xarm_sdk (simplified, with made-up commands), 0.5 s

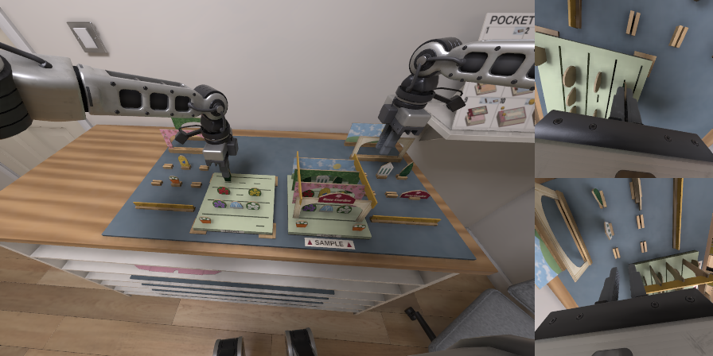R 489 -365 1006, 0 1 -100, -99 17 0, 18. L 514 77 929, 0 0 -100, 99 -17 0, 2. Base. Head -6 46. Camera 120 -8 1299, 69 -7 -72, -10 -100 0
right.set_servo_cartesian([489.2, -364.9, 1006.1, 179.9, 0.3, -99.6])
right.set_gripper_position(138)
left.set_servo_cartesian([514.1, 77.3, 928.6, 179.8, 0.2, 80.5])
left.set_gripper_position(16)
base.move(0.0, 0.0, 0.0)
head.move(-5.6, 45.9)

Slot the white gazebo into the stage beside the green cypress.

right.set_servo_cartesian([501.0, -430.1, 963.0, 180.2, 0.1, -99.5])
left.set_servo_cartesian([514.1, 77.3, 928.4, 179.8, 0.2, 80.5])
left.set_gripper_position(0)
